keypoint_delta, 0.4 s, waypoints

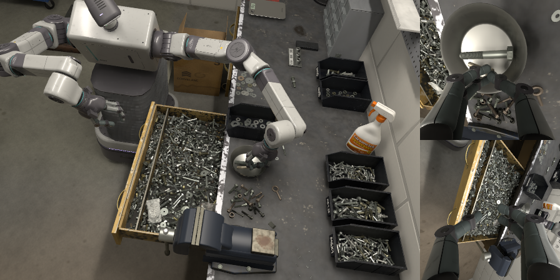R -259 951 762, 54 82 20, 76 -57 29, 27, tips 0 -23 145, 12 21 146, -12 22 146. L 258 1117 701, -19 98 5, 95 20 -24, 0, tips 0 3 142, 12 -7 146, -12 -5 146. Camera 1297, 6 81 59, 100 -8 0

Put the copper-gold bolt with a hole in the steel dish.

R500500500497503498504498501t500500500i500500500m500499500 L503512500500500500500500500t500487493i500514493m500514493
